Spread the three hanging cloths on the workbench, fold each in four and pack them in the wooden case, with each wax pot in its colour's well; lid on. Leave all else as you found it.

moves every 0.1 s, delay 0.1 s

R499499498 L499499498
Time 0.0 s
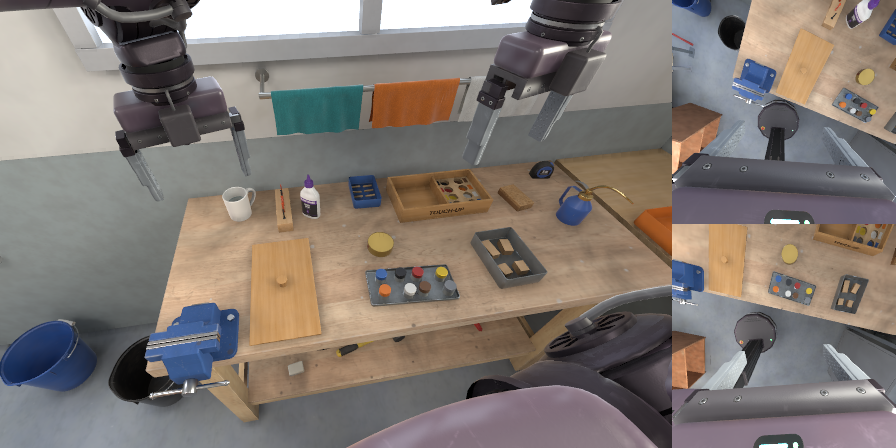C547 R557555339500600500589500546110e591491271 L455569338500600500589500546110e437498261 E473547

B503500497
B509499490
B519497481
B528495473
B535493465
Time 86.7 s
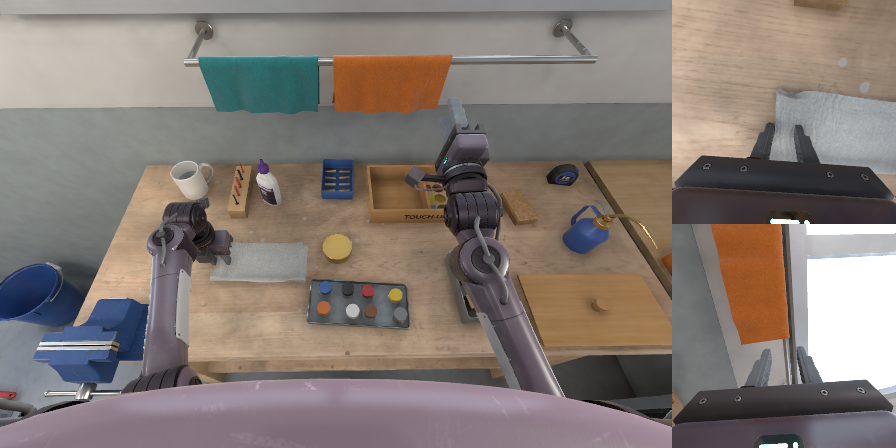C556 R554588378499483598500402483035e576623240 L423687347504600503600496502025e442623258 E500556

L503502499500500500495
hold
L501502498500500499495
hold
L500502498500500500495
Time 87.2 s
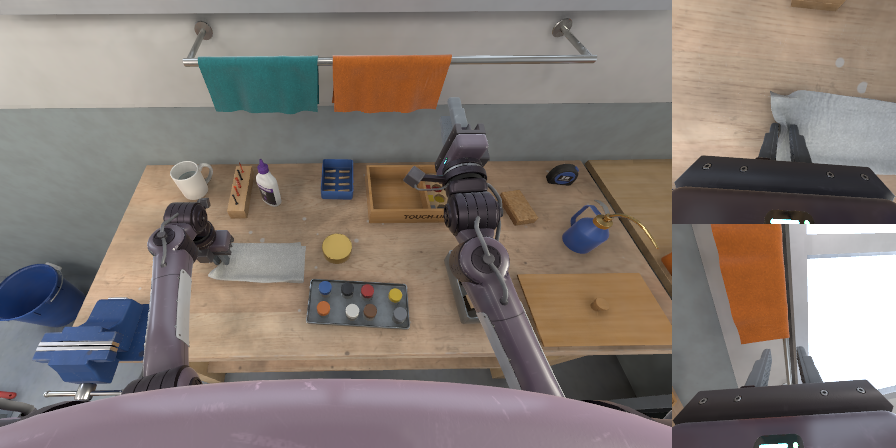C556 R554589378499483598500402483035e576623239 L424687347504600503600496501015e442623258 E500556

hold
L499502498500500500497
hold
L500502498500500500497
hold
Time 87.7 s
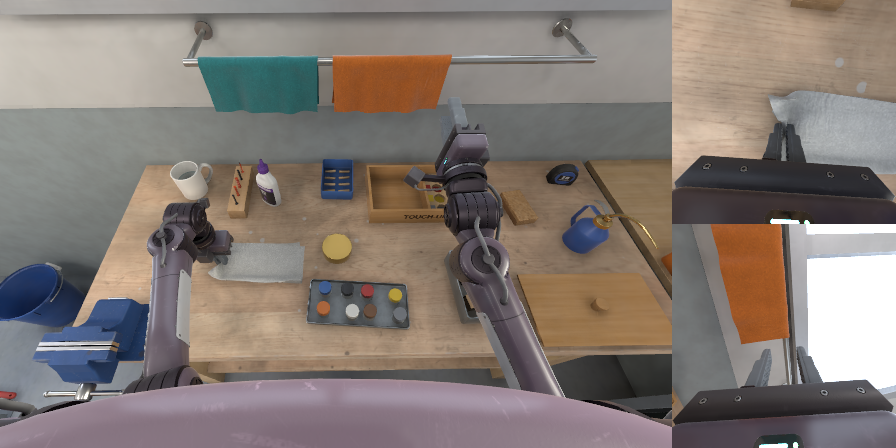C556 R554588378499483598500402483035e576623240 L424687347504600504600496501002e442623258 E500556

hold
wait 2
L500502499500501500505
Le494498503
L500502498500500500500
Le491498505
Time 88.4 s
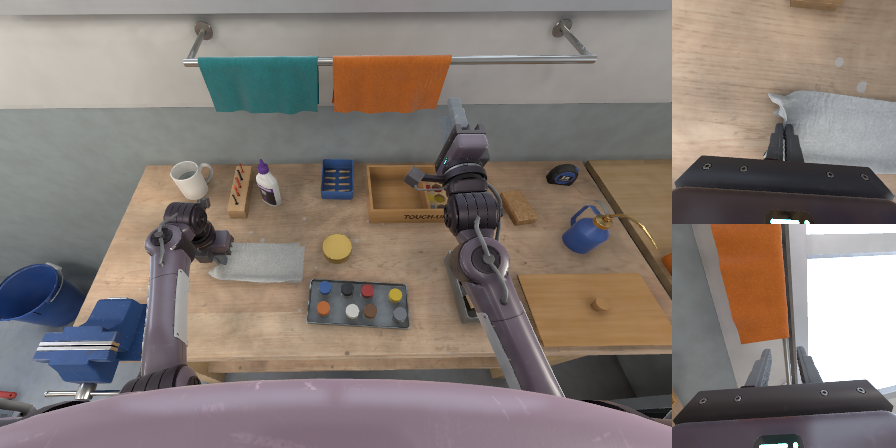C556 R554589378499483598500402483035e576623240 L424687347504600504600496501002e441623258 E500556

Le488498507
Le488497507
Le488496507
L501498498
L502494498500500501500
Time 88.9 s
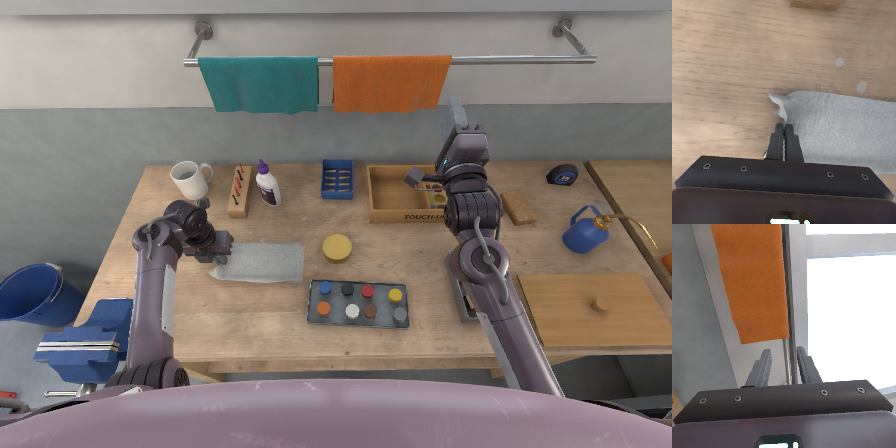C556 R554589378499483598500402483035e576623239 L424687347504600503600496501002e436621260 E500556

L504486499501500503500
L506480499501500504500
L508478499
L510479499498500501500
L512480499497500500500
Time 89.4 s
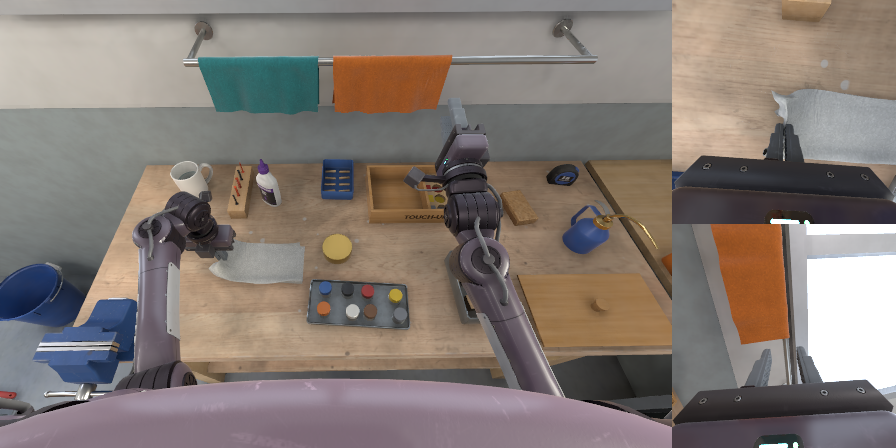C556 R554589378499483598500402483035e576623239 L428678347500600503600500501002e441622260 E500556

L513481500497500500500
L515484500
L518487499500500500500
L520489499501500500500
L520491498502500500500
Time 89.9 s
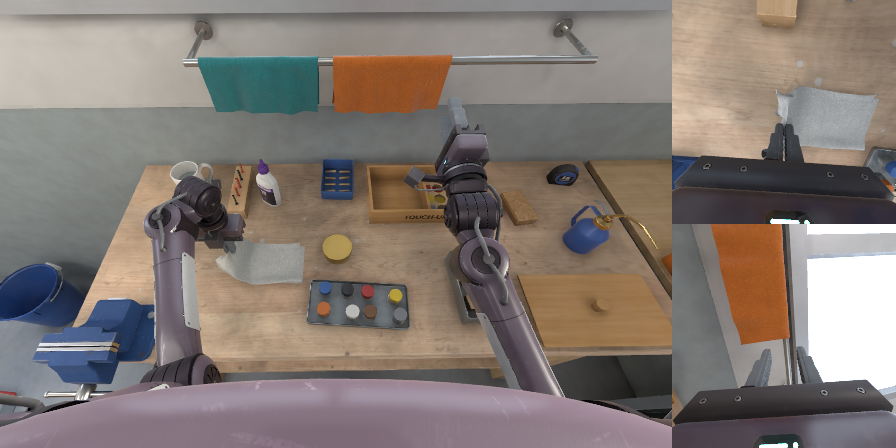C556 R554589377499483598500402483035e576623239 L436670347500600501600500501002e448622261 E500556

L518494499
L513497499501500500500
L507499499
hold
L500499499
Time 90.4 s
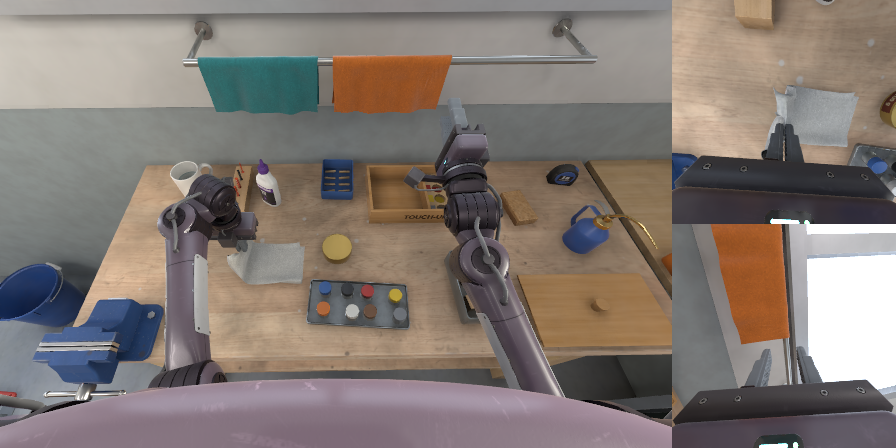C556 R554589378499483598500402483035e576623239 L443668347500600503600500501002e450622259 E500556

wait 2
L503499499
L508500499
L515502499
L519503498
L521504498
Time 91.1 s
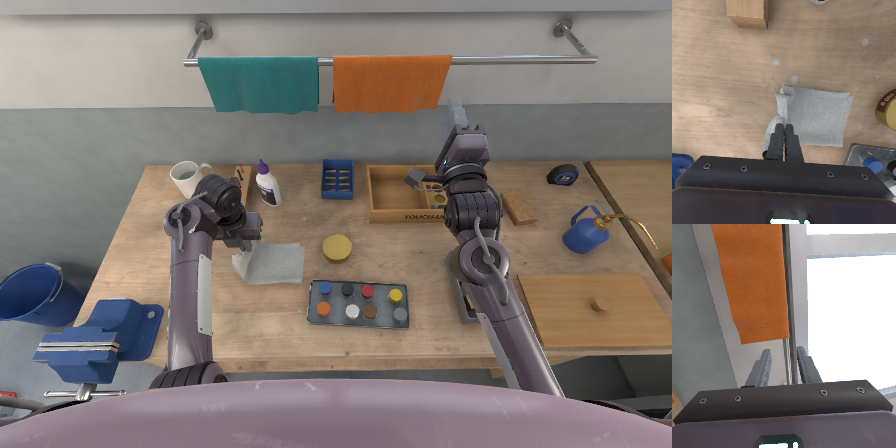C556 R554589378499483598500402483035e576623239 L447669347500600503600500501002e451622259 E500556

L521505498
L520507498
L520508499
L519509499
L518510499
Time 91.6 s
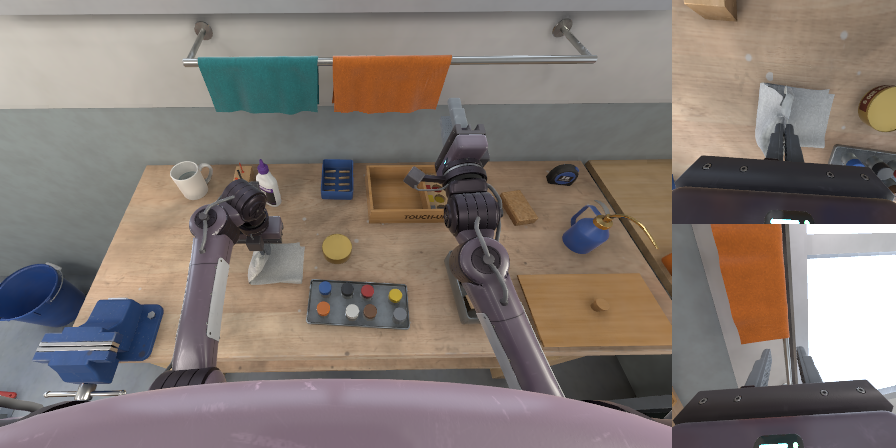C556 R554589378499483598500402483035e576623239 L459673347500600503600500501002e449622258 E500556

L517512499
L516513499
L515514499
L515515499
L512513500
